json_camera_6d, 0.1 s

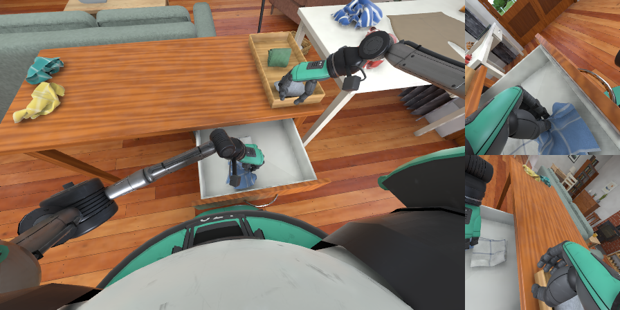R 193 -189 517, -8 38 92, -90 -42 10, 30, tips 15 24 124, 22 70 126, 4 70 125, -12 69 122, -28 72 110. L 66 51 596, -6 43 90, -98 13 -13, 0, tips 16 -40 125, 21 -54 126, 4 -48 126, -13 -47 122, -28 -49 110. Base. Head -10 58. Camera 1271, 2 -42 -91
{"right": {"position": [0.193, -0.189, 0.517], "rotation": [-0.428, 0.821, -0.379, -0.900, -0.424, 0.099], "gripper": 0.030, "thumb": [0.015, 0.024, 0.124], "index": [0.022, 0.070, 0.126], "middle": [0.004, 0.070, 0.125], "ring": [-0.012, 0.069, 0.122], "little": [-0.028, 0.072, 0.110]}, "left": {"position": [0.066, 0.051, 0.596], "rotation": [0.174, 0.894, -0.413, -0.983, 0.132, -0.128], "gripper": 0.000, "thumb": [0.016, -0.040, 0.125], "index": [0.021, -0.054, 0.126], "middle": [0.004, -0.048, 0.126], "ring": [-0.013, -0.047, 0.122], "little": [-0.028, -0.049, 0.110]}, "base": [0.000, 0.000, 0.000], "head": [-0.176, 1.013]}

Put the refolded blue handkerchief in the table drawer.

{"right": {"position": [0.193, -0.189, 0.517], "rotation": [-0.428, 0.821, -0.379, -0.900, -0.424, 0.099], "gripper": 0.031, "thumb": [0.015, 0.024, 0.124], "index": [0.022, 0.070, 0.126], "middle": [0.004, 0.070, 0.125], "ring": [-0.013, 0.070, 0.122], "little": [-0.028, 0.071, 0.109]}, "left": {"position": [0.071, 0.052, 0.600], "rotation": [0.174, 0.894, -0.412, -0.983, 0.132, -0.127], "gripper": 0.000, "thumb": [0.018, -0.064, 0.115], "index": [0.020, -0.039, 0.120], "middle": [0.005, -0.040, 0.122], "ring": [-0.013, -0.047, 0.122], "little": [-0.028, -0.050, 0.110]}, "base": [0.000, 0.000, 0.000], "head": [-0.176, 1.012]}
